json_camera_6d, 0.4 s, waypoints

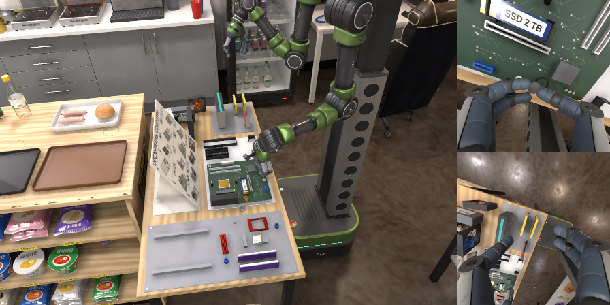R 37 -500 1756, 4 75 65, 86 -36 36, 65, tips 0 -42 145, 12 40 146, -12 40 146. L 137 80 1472, 4 76 65, -40 -59 70, 7, tips 0 12 129, 12 -13 131, -12 -10 131. Base. Camera 1068, -4 -75 -65
{"right": {"position": [0.037, -0.500, 1.756], "rotation": [-0.504, -0.550, 0.666, 0.862, -0.358, 0.358], "gripper": 0.065, "thumb": [0.000, -0.042, 0.145], "index": [0.012, 0.040, 0.146], "middle": [-0.012, 0.040, 0.146]}, "left": {"position": [0.137, 0.080, 1.472], "rotation": [-0.917, 0.288, -0.276, -0.397, -0.588, 0.705], "gripper": 0.007, "thumb": [0.000, 0.012, 0.129], "index": [0.012, -0.013, 0.131], "middle": [-0.012, -0.010, 0.131]}, "base": [0.000, 0.000, 0.000]}

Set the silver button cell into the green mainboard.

{"right": {"position": [0.037, -0.500, 1.755], "rotation": [-0.504, -0.550, 0.666, 0.863, -0.357, 0.358], "gripper": 0.065, "thumb": [0.000, -0.042, 0.145], "index": [0.012, 0.041, 0.147], "middle": [-0.012, 0.041, 0.147]}, "left": {"position": [0.135, 0.077, 1.493], "rotation": [-0.927, 0.272, -0.258, -0.373, -0.602, 0.706], "gripper": 0.000, "thumb": [0.000, 0.009, 0.127], "index": [0.012, -0.009, 0.129], "middle": [-0.012, -0.009, 0.130]}, "base": [0.000, 0.000, 0.000]}
